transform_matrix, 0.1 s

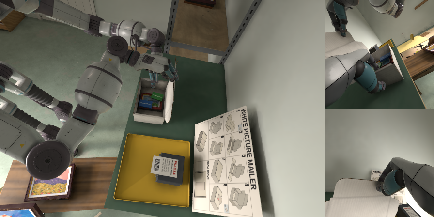R 820 43 1131, 69 4 -73, 68 -39 62, 0, tips 20 51 152, 25 69 155, 9 56 78. L 725 182 903, 11 -34 -94, -20 92 -35, 19, tips 21 -30 153, 22 -86 154, 9 -53 92. Base. Camera 776 -448 1692, 3 51 -86, 98 14 12
right matrix: 0.256 0.681 0.687 0.820 0.919 -0.391 0.045 0.043 0.299 0.620 -0.726 1.131; gripper: 0.000; thumb: 0.020 0.051 0.152; index: 0.025 0.069 0.155; middle: 0.009 0.056 0.078
left matrix: -0.975 -0.198 0.105 0.725 -0.222 0.915 -0.336 0.182 -0.030 -0.351 -0.936 0.903; gripper: 0.019; thumb: 0.021 -0.030 0.153; index: 0.022 -0.086 0.154; middle: 0.009 -0.053 0.092
base: 0.000 0.000 0.000

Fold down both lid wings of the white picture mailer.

right matrix: 0.207 0.560 0.802 0.816 0.915 -0.401 0.043 0.042 0.345 0.726 -0.595 1.124; thumb: 0.026 0.066 0.147; index: 0.028 0.053 0.149
left matrix: -0.975 -0.206 0.079 0.725 -0.220 0.916 -0.336 0.181 -0.003 -0.345 -0.939 0.882; thumb: 0.022 -0.030 0.153; index: 0.022 -0.087 0.154; middle: 0.008 -0.052 0.100
